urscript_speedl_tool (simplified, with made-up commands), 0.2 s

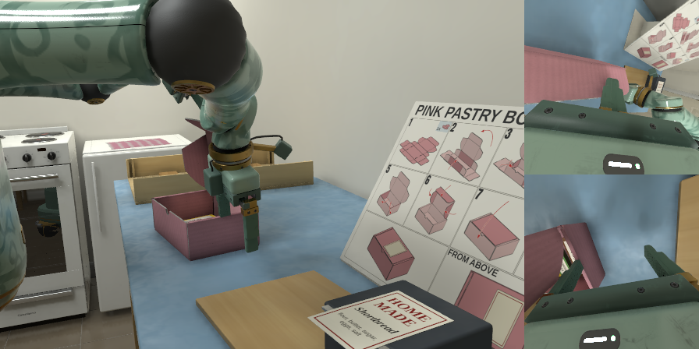R -52 248 785, 0 96 27, 41 25 -88, 110. L -94 70 918, 53 80 -29, 36 -52 -78, 0. Base. Camera 317, -1 20 98, 100 4 0

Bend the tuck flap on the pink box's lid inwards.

right: speedl(in_tool([0.000, -0.003, 0.003, 0.00, 0.00, 0.00]), a=5)
right: rq_move(0)
left: speedl(in_tool([-0.214, -0.047, 0.007, 0.00, 0.00, 0.00]), a=5)
left: rq_move(255)
set_base([0.000, 0.000, 0.00])
